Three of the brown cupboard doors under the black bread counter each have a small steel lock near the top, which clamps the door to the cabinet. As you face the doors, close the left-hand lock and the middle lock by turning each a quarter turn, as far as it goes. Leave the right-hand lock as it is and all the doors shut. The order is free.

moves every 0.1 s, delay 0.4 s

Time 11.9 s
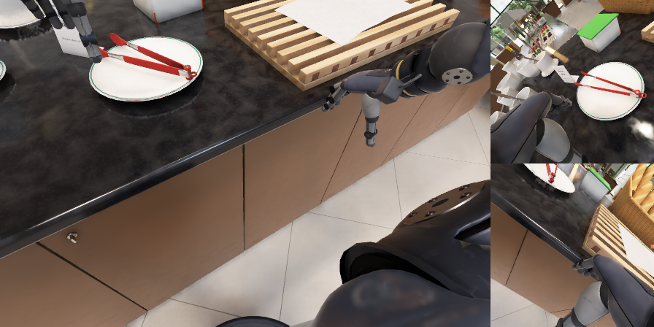C553 R548596348500600500447500585096t515488623i521606624m504606625r487607622l472604602e598494282 L439550346500600500553500415096t515512623i521394624m504394625r487393622l472396602e398526268

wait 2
Li501500500r500511501l500502501
Li502500500m501500500r500542494l502524507
Lm502500500r502564467l506554496
Li502500500r503552448l507562468
Lr502524453l504539454
hold
Lr500500493l500499484
Lr500500498l501500495
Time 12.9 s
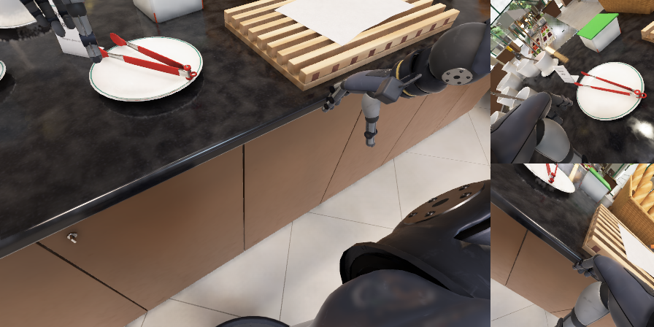C553 R548596348500600500447500585096t515488623i521606624m504606625r487607622l472604602e598494282 L439550346500600500553500415096t515512623i523395624m505394625r488436614l474422609e398526268

Lr500500498l501501497
Ri501500500r500489501l500498501 Ll501500498
Ri502500500m501500500r500458494l502476507
Rm502500500r502436467l506446496
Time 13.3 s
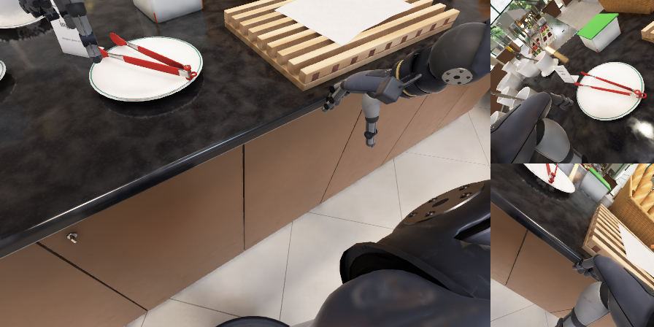C553 R548596348500600500447500585096t515488623i521606624m504606625r487607622l472604602e598494282 L439550346500600500553500415096t515512623i524395624m506394625r490460568l478461563e398526268

Rm502500500r503448447l507438468
Ri501500500r502475456l504461454
Rl502488462
hold
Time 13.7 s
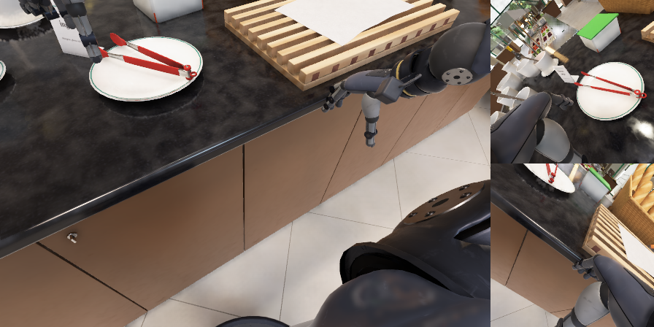C553 R548596348500600500447500585096t515488623i522605624m504606625r487591622l472598605e598494282 L439550346500600500553500415096t515512623i524395624m506394625r490460566l479461560e398526268

Rt500501500i500499500m500499500r500501495l501500494 Lt500499500i500501500m500501500
R503502501500501502500t500509501i500488501m500491500l500500498e507507498 L500502499504502500500t500491501i500512501m500509500
R509505503501503505500t500511501i500485501m500488500 L500505498509504499500t500488501i500515501m500512500
R516508506502506509500t500515501i500487500m500488500 L500508496516506498500t500485501i500513500m500512500
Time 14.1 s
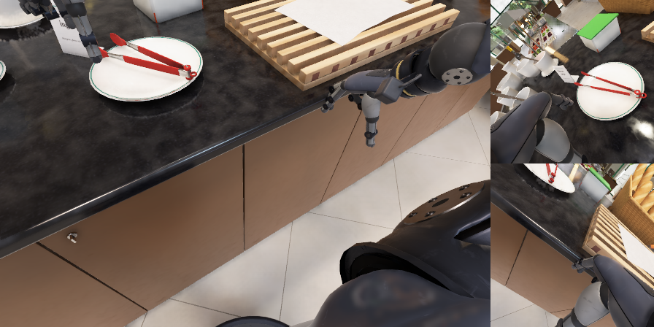C553 R548596348500600500447500585096t515488623i524605624m506606625r490539571l478539565e598494282 L439550346500600500553500415096t515512623i524395624m506394625r490460566l479461560e398526268

R522511508503509513500t500513500i500489500m500488500 L500510494522509497500t500488500i500512500m500512500
R527514510504512516500t500513500i500488500m500488500 L500513493527510495500t500488500i500512500m500512500
R530515512504513519500t500514500i500487500m500488500e522528491 L501514491530511493500t500486500i500513500m500512500
R532515513505514521500t500513500i500489500m500488500e513520500 L502513489531511492500t500487500i500510500m500512500
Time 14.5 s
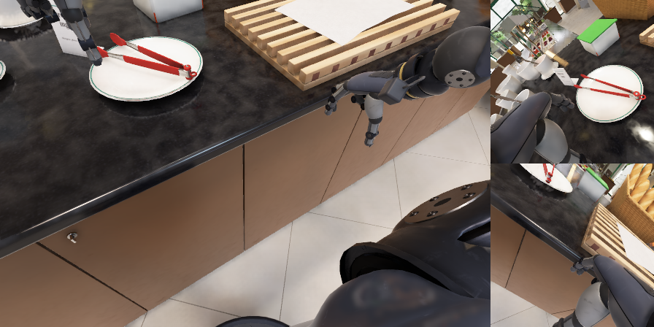C553 R550597348496600500449498586087t515495624i524595625m506599625r490540567l479539560e601497280 L439551345501600506550505414086t515505624i524405626m506401625r490460566l479461560e395528266

R531514514505514521500t500504500i500495500m500490500e511521503 L501512489530509492500i500505500m500510500
R531513516505514521500t500502500i500497500m500495500e510522508 L501511488528507491500t500498500i500503500m500505500
R531512516506515522500t500498500i500499500m501500500e509523512 L503509487527506490500t500502500i500501500m501500500
R528511516506514521500t500505499i500496499m500498499r500500499l501500499 L504508487524505490500t500496499i500504499m500502499r500500499l500500499
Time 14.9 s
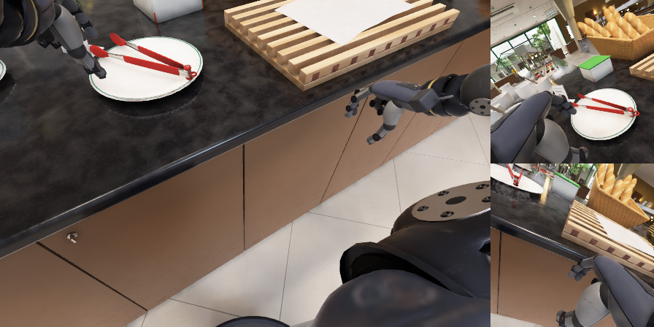C553 R560603353473596509467482593056t515511624i524580625m506584625r490540567l478539560e610507277 L439556344511589544539537416056t515489624i524420625m506416625r490460566l479461560e380542255

R524510515505512519500t500503500i500499500m500498500l501500500 L503507488519503491500t500498500i500501500m500502500r501500500
R518507512504509515500t500506500i500498500m500496500l500500499 L501506490515501493500t500495500i500502500m500503500r500500499
R513505509504507511500t501511499i500496500m500494499r500500497l500500498 L501504493511500494500t500501500i500499500m500499500r500500501
R508503505502504506500t500499500i500501500m500501500r500500501l500500501 L500502496506500496500t500501500i500499500m500499500
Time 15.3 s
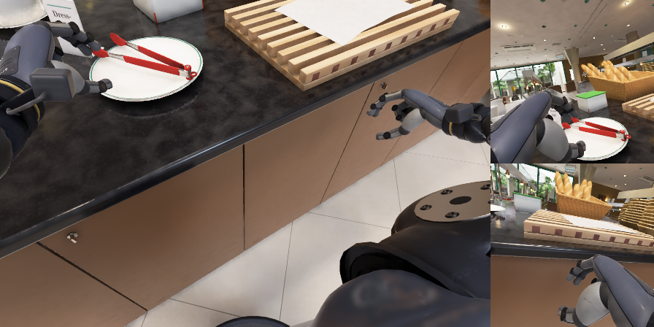C553 R573608360446580525496468595043t515517624i524574625m506575625r490540567l478539560e614517280 L441559340528560575537565434042t515482624i524426625m506425625r490460566l479461560e372565241

R503501502501502502500m500502500r500500501l500500501 Lm500499500l500500501
hold
R499500499500500500500 Lm500501500
L500501500
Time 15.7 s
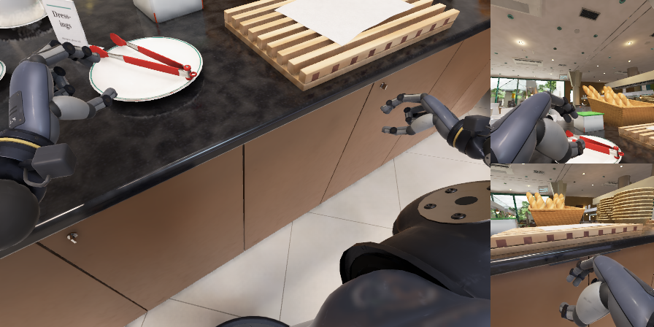C553 R581611366433563539518463591033t515523624i524571625m506572625r490540565l479539559e617526284 L442560335536538585543574449036t515479624i524428625m506427625r490460565l479461559e374582233

R500500500
R502500502500501502500 L501501498502500499500
R505502504501502504500 L501502495505500497500
R508504506502504507500 L502504490509499494500e509524490
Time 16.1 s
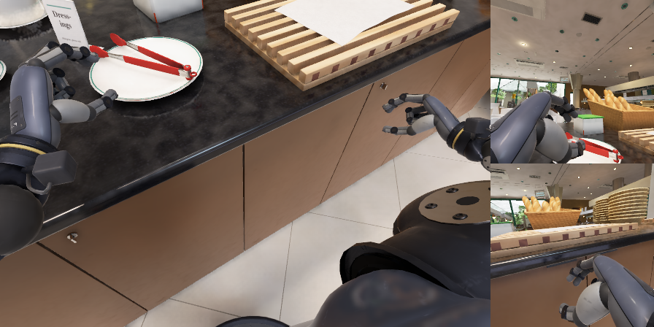C553 R582611367433562541520463590039t515520624i524573625m506574625r490540566l478539559e617527285 L442560335537536586544575450039t515480624i524427625m506426625r490460566l478461560e375584233

R511505509503506510500 L504505485512498491500e515534486
R514506511504507512500 L505508479514496488500e522543483
R516507513504508514500 L506511474515494486500e529547479
R516507515505509515500 L506515469514491484500e536548477
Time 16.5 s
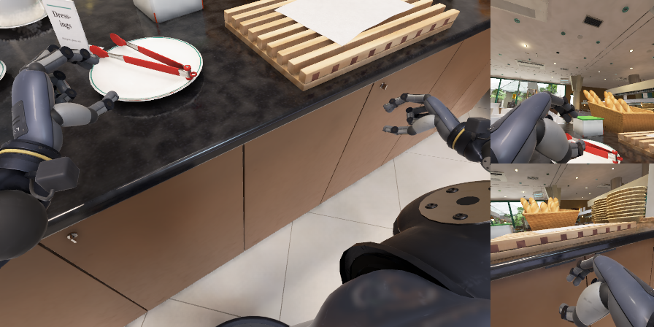C553 R583612368431560542523463590039t515520624i524573625m506574625r490540566l478539559e617528286 L443561334537532587545575453038t515480624i524427625m506426625r490460566l478461560e376587231

R515508515505509515500 L506519465513488482500e541546475
R514509516505509515500 L505524462511485482500e544541474
R514509516505509515500 L503529461509483481500e545535474
R514510517504508516500 L501533462506482481500
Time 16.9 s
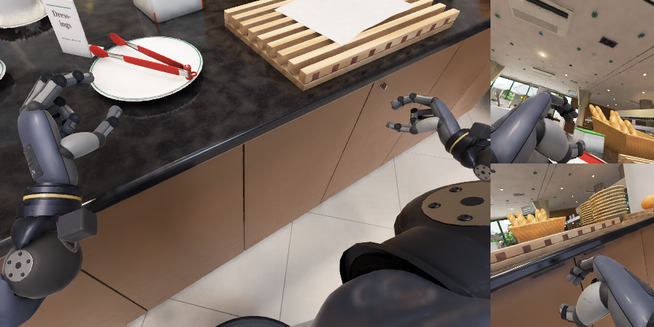C553 R589614373427544552539464585039t515520624i524573625m506574625r490540566l478539559e618535291 L444563325535508593561574471038t515480624i524427625m506427625r490460566l478461560e384604224

R513510517504508515500 L498537465503481482500
R512510518505508514500 L495540468501481482500
R511511518505508515500 L491542472499481483500
R510512518505508515500 L487543477497482483500e529508483
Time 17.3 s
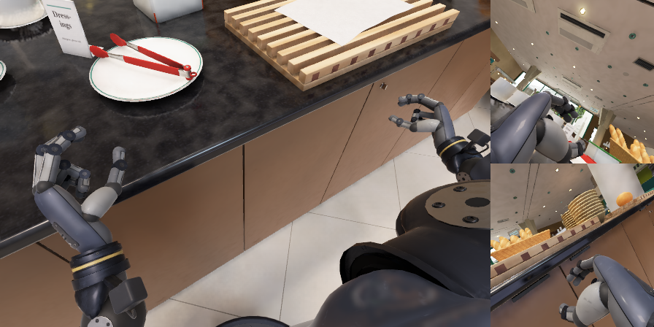C553 R596617380427522565557469576039t515520624i524573625m506574625r490540566l478539559e615546299 L445573309513485598582557497038t515480624i524427625m506427625r490460566l478461560e403622212

R509512519504508514500 L484544481495483483500e524506486
R508513519504507514500 L480544486493484483500e524505486
R507514519505507514500 L476543491492485482500e530504483
R505513518505507513500 L474538496492487483500e527502487
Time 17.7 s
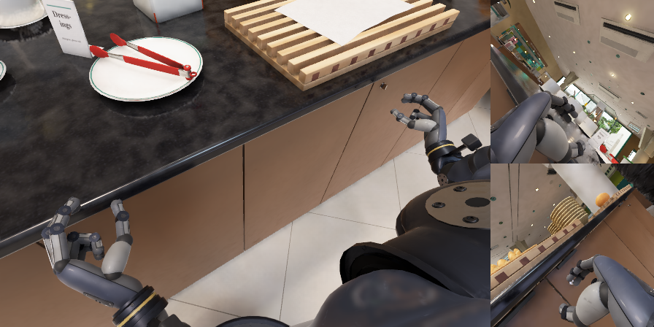C553 R602620389432501573571478567039t515520624i524573625m506574625r490540566l478539559e610557309 L442590294481484597591533523038t515480624i524427625m506427625r490460566l478461560e420630200

R504512517504506512500 L475533500492490485500e521502493
R503509514503505510500 L479525502493493488500e514502498
R501507509501504507500 L484517503494495491500
R501504505501502504500 L490509502496497494500
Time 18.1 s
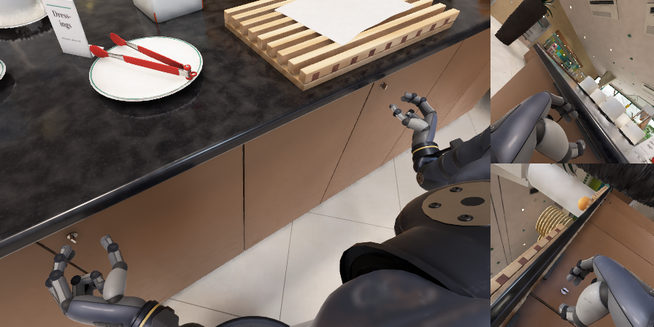C553 R606625397442481579581490557039t515520624i524573625m506574625r490540566l478539559e602569317 L432609287456501590589513543038t515480624i524427625m506427625r490460566l478461560e432632193

L496503501
hold
hold
R499499501t500501500 L499500501
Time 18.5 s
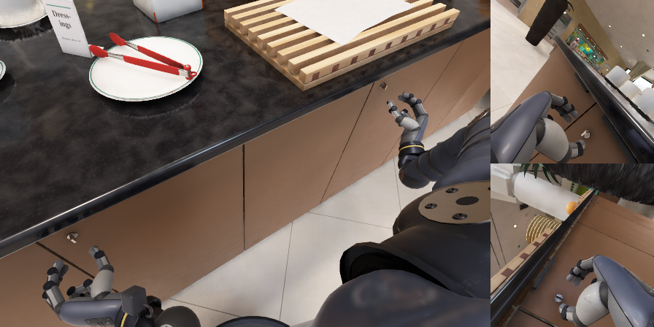C553 R608629403451469582586500551039t515520624i524573625m506574625r490540566l478539559e596577320 L422621288448519583585502553038t515480624i524427625m506427625r490460566l478461560e438633192

R496497506t500505500i500496500m500496500 L496503506t500495500i500504500m500504500
R493495512 L492505511
R491494515t500504500i500496500m500496500 L490506515i500504500m500504500
R490493516t500504500i500496500m500496500 L490506517t500496500i500504500m500504500
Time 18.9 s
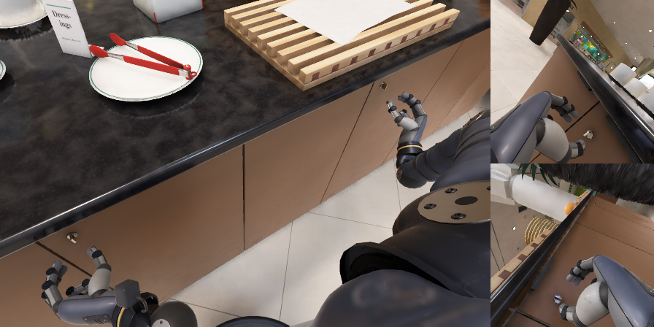C553 R608629404452468582586501551039t515520624i524573625m506574625r490540566l478539559e595578320 L421622288447521582584500554038t515480624i524427625m506427625r490460566l478461560e438633192

R492494514i500496500m500496500 L491505515t500497500i500504500m500504500
R494495511t500503500i500496500m500496500 L492504511t500496500i500504500m500504500
R495496508t500504500i500496500m500496500 L495503507t500496500i500504500m500504500
R497498504i500496500m500496500 L497501504t500496500i500504500m500504500
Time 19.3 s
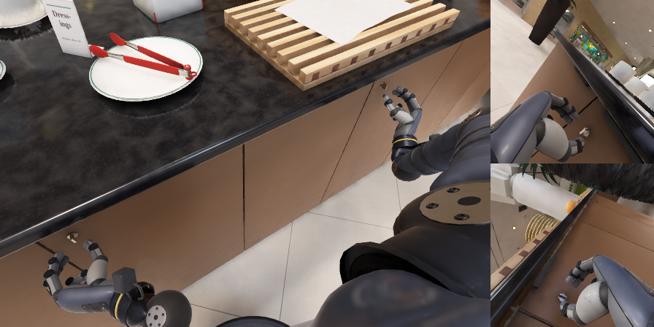C553 R605627409452468582586501551030t515524624i524569625m506569625r490540566l478539559e594578321 L418625294447521582584501554030t515475624i524431625m506431625r490460566l478461560e437633195

R498499502t500504500i500496500m500496500 L498500502t500496500i500504500m500504500
Rt500504500i500495500m500496500 Lt500496500i500504500m500505500
R500500500i500495500m500496500 Lt500496500i500504500m500505500
Rt500504500i500495500m500495500 Lt500496500i500505500m500505500
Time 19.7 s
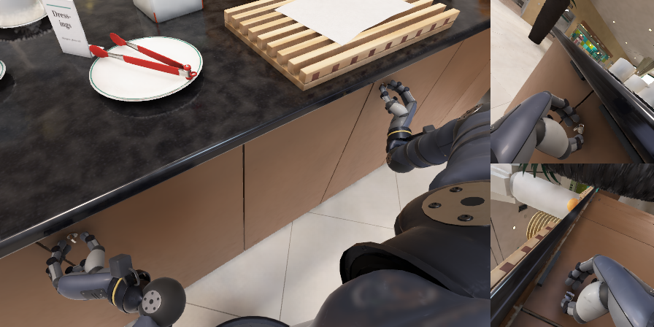C553 R602625414452468582586501551021t515529624i524564625m506564625r490540566l478539559e593578323 L415626298447521582584500554020t515471624i524436625m506436625r490460566l478461560e437633199

Rt500504500i500495500m500495500 Lt499496500i500505500m500505500
Rt499504500i500495500m500495500 Lt499496500i500505500m500505500
Rt499504500i500495500m500501500 Lt500496500i500499500m500505500
Rt500504500i500495500m500501499 Lt500496500m500504500
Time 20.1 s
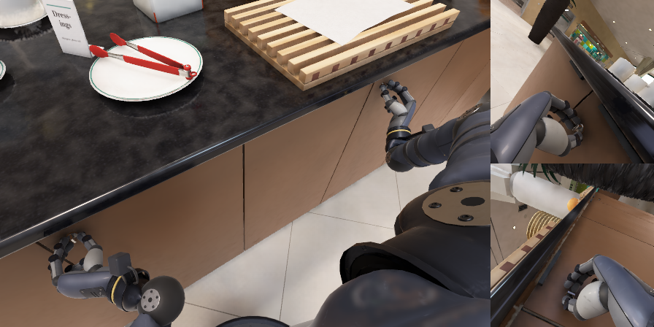C553 R602625414452468582586501551011t516533624i524558625m506559625r490540566l478539559e593578323 L414626298447521582584500554010t516466624i524441625m506441625r490460566l478461560e436633200

Rt500504500 Lt500499500i499501499m500501500
Rt500503499i499497499m500497499 Lt501493497i499508498m500503498r500500499l501500499
Rt501510496i498494497m500494498r500500497l501500498 Lt501492497r500500497l501500497
Rt502513495i498493497m499492498 Lt501490497i499507499m500504498
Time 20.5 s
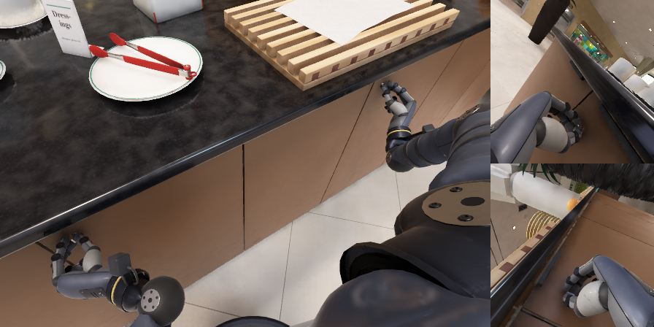C553 R602625414452468582586501551003t515537624i524553626m506557626r490540566l478539559e593578323 L414626298447521582584500554003t515462625i524442626m506447625r490460566l478461560e436633200

Rt502517493i498492496m499491496r500500497l501501497 L500500501t501489496i499506498m500504498r500500497
Rt502519492i497491496m499490495r500500497l501501497 Lt501488496i498506498r500499498l500499498
Rt503522491i497491496m499488494r500500497 Lt501487495i498507497m499505498r500499498
Rt504524489m499486493r500500497l500500498 Lt501486495i498508497r500499498l500499498
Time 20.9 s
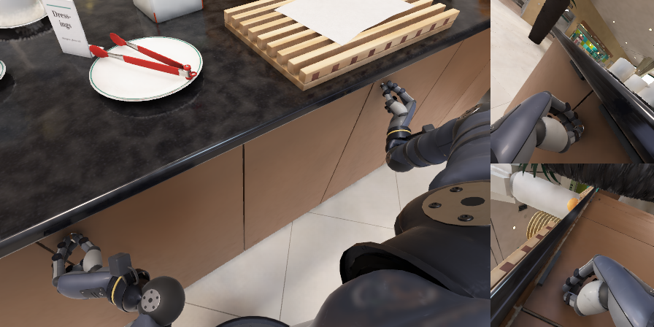C553 R602625414452468582586501551000t515539624i524551625m507557625r490540565l479539558e593578323 L415626298447521582584500554000t515461624i524446625m506449625r490460565l479461558e436633200

R499501500499500500500t505526487i498491495m500485492r500500497l500500498 Lt501485495i498509497r500499498
Ri498492496m500484492l500500498 Lt502484494i498510496r500499498
Ri498493497r500501497l500501498 Lt502483493i497511496l500500499
Ri498493497m499488495l500501498 Lt502481492i497512495m500503498r500500498l500500499
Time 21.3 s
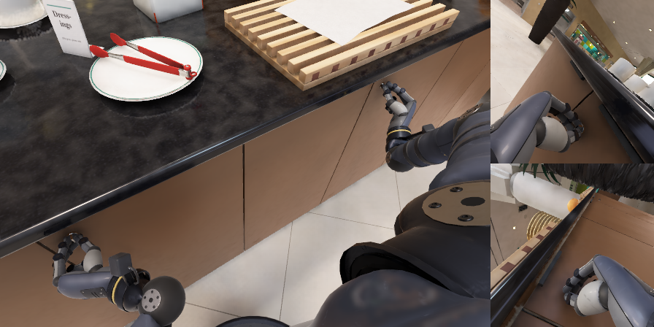C553 R602625414452468582586500551000t514540624i522548624m505557625r490540561l479540555e593578323 L415626298447521582584500554000t515461624i524446625m506450624r490459562l479460556e437633200

R500502501499500501500 L499500501499500501500
R500502501496500507500e503491501 L499500501495500507500t503480492i497513495m500504498l500500499e492499502
R500501501491500515500t504524488r500501499l500501499 L499500501491501515500t503479491i497514494r499499499
R500500501486500522500 L499500501487501521500t503477490l500499499
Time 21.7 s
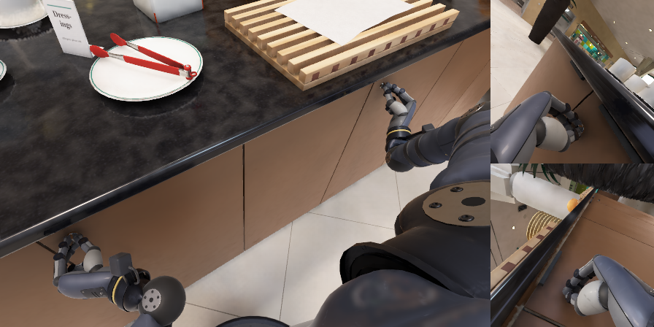C553 R602625414452468582586501550000t514542623i522546623m504554623r490540558l478541553e593577323 L415626299447521582584500554000t515460624i524446626m505452623r490458560l479460554e437633200

R500501501483499526500 L500500501483500526500
R500501501483499528500t505525488m498487494r499501499 L500500502482500528500t503475488i496515493m500503498r500500499l500499499
R500501501482500529500 L500500502482500528500t503474488i495516493
R499501501482499529500 L500500502482500528500m499507496r500499499
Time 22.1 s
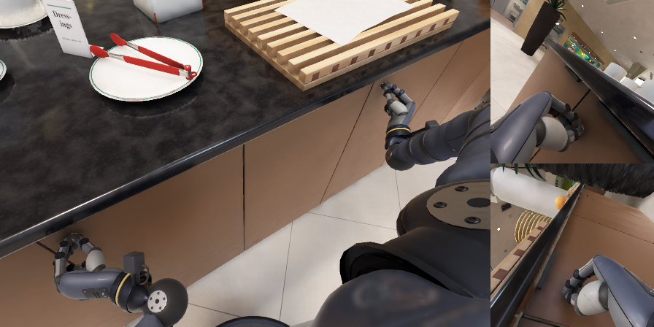C553 R602625414458469585585519549000t514542623i523545623m507554624r490541557l478542551e596573323 L415626298444520581583518553000t515460624i524446626m506454623r490458558l478459553e434633201

R499501501482499529500 L499500501481501528500t503473487i495517492m499508495r500499499l501500499
R498501501481499529500 L499500501481501528500t503472486i498519491m500507496r500499499e476493496
R498501500482499529500 L499500501482500528500
R498501500484500526500 L499500501484500526500t502473487r500500499l500500499
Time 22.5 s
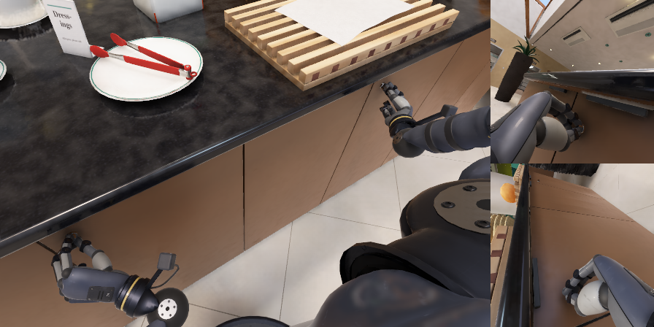C553 R603625414470477592567564538000t513542623i523545623m505554624r490542556l478542551e605561316 L415626298436515575565563543000t515459624i523446626m506454622r490458557l478458552e429632201

R498500501485499523500 L500500502485501523500
R498499501488499519500e506501490 L500500502487501519500e489496497
R499499501492500513500 L500500502492501512500t501473487i498518492
R498501501495500508500e504511492 L500500502494501507500e496498497
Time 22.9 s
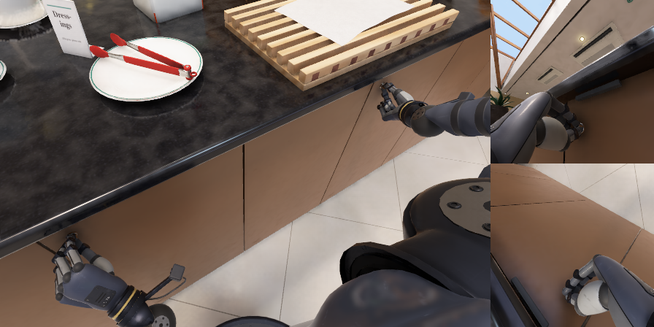C553 R603625414477490597532593517000t513542623i523545623m505554624r489542556l478542551e611553308 L414626298431506572531593521000t515459624i522445626m504457621r490457557l479458552e420630199

R498501501496500506500 L501500502495500506500e492496500
R498501501496500506500 L500500502495500506500
R498501501496500507500i497492496m500486492r500501500 L500500502495501506500
R498501501496499507500 L500500503496501506500
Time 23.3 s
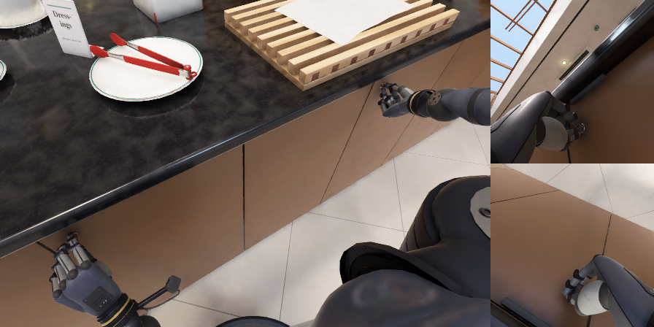C553 R603625414478500597508600502000t513542623i523545623m505555625r489542556l478542551e613553304 L414626298431500572507599507000t516459624i523446626m504458621r490457556l478458551e414627197

R497501501496499507500 L500500503496500506500
R497501501494500509500 L500500502493500509500
R497501501493500512500 L500500502491500512500
R497500501495499509500 L500500502494500508500
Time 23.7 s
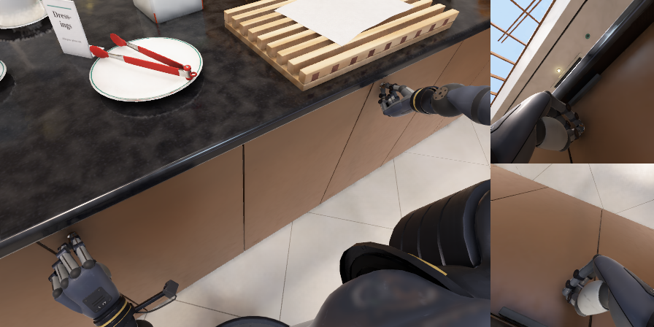C553 R603625414478503597498600496000t512542623i522544623m502555625r490543556l478542551e615557301 L414626298431498572498600501000t516459624i525446626m504458621r490457556l478458551e411626196

hold
Rm505484492
hold
Rt505521491i498495498m505485492 Lt499477490i496514494m500502498
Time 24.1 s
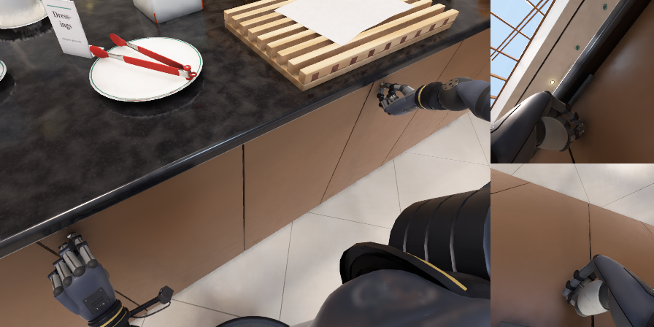C553 R603626414477508597484598488000t512541623i522543622m500556625r490543556l478542551e615559301 L414626298431494572484598492000t517460624i525445626m505458620r490457556l478458551e408624195

R498501500t502508497i499498499m502494497 Lt499491497i498505498m500501499
Rt500499500i500501500m498500500 L501500501t500501500i500499500m500499500
R498500500t501498500i501503500m495502500 Lt500502500i501498500m500498501
Rt501498500i501504500m497503500 Lt500503500i501497500m499497501
R499500500t500497500i501506501m498504500 L501500500t500503500i500496500m499496501
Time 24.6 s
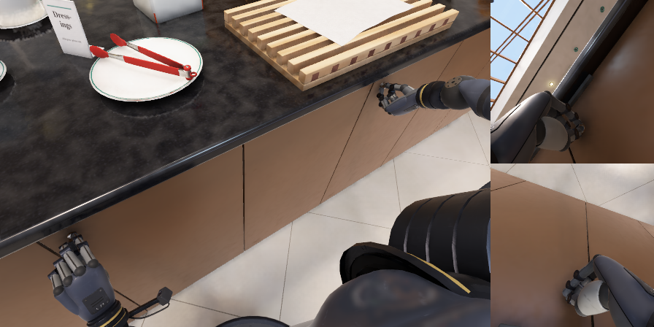C553 R603626414476509597483598487000t512541623i522544623m502556625r490543556l478542551e615560301 L414626298431494572483598492000t517460624i525445626m504459620r490457556l478458551e407624194

R500500498t501488500i503521503m500512500r500500503l500500502 L502500499t499512500i500490500m499484503r500502503l500501501
R501499493t502488501i502526503m502511500r500500504l501498505 L505501494t499512500i499489499m500482503r500502506l501502505
R503498487m504507500r500499503l501497505 L509501489t499509500m501483503r500502506l500501504
R507498476t502496501i499508501m505501500r500498506l501498505 L516501482m502488502r500500503l500501503
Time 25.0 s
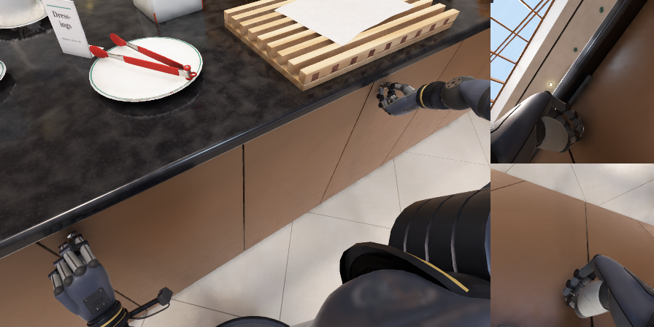C553 R603626413476509597483598487000t512538623i522545622m500558625r490543556l478542551e615559300 L414626298431495572483598491000t517463624i525443626m504457621r490457556l478458551e407624194

R510497467i500500501r500499504l500500503 L523502476i500499500m502493501r500500502l501502503
R510495464m503500500l500500503 L526502473m502496501r500501503l501502503
R509495465m502500500r500500502 L525502473
R507497472r500499502 L520501479m501499500r500500502
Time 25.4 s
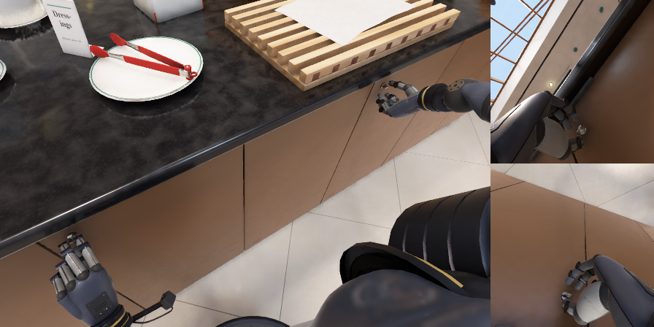C553 R603626410476509597483598487027t514527624i524569625m501569625r490543560l478540555e617560296 L417626295431495572483598491023t515474625i524432625m503439624r490459561l478460555e408624192

R504498481l501500501 L514501486r500500502l500499501
R502499491 L507501493r500499501
Ll500499501
hold
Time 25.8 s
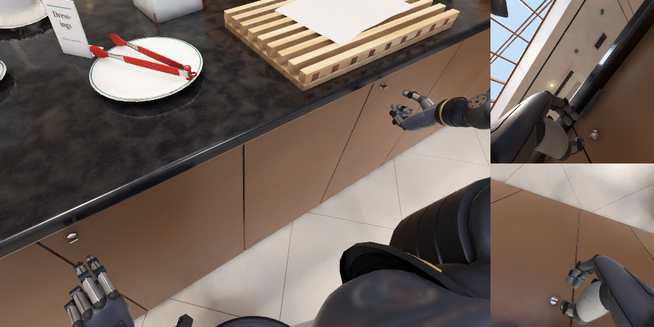C553 R607624395476509597483598487029t515525625i524569626m506569625r490541564l478539559e621559281 L427627284431495572483598491028t515475625i524431625m506432625r490460564l479462558e412624186

hold
hold
hold
hold
